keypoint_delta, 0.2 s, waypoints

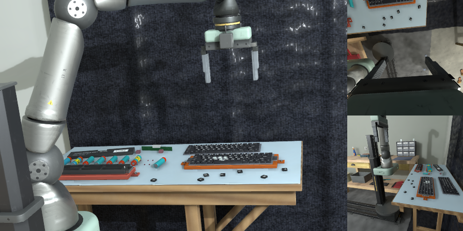R 125 219 1309, 0 100 0, 97 0 -24, 110. Camera 548, -2 23 97, 99 10 0

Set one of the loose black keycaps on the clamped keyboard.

R500500500539500490461500510
